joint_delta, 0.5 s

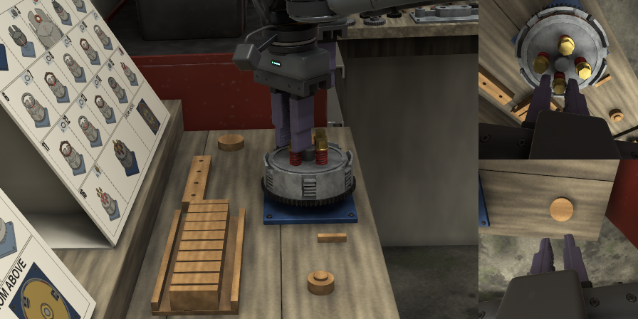R joints -17 2 0 104 -44 -87 30, 309 -201 120, 0 0 -100, 26 -97 0, 17. L joints 4 0 -32 82 -34 -85 -72, 360 15 105, -1 0 -100, -67 75 1, 21. Torso joints 786. Base. Camera 374 922 468, 6 -92 -40, -100 -4 -5

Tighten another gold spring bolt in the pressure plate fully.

L492493506516515483521500 B500500500
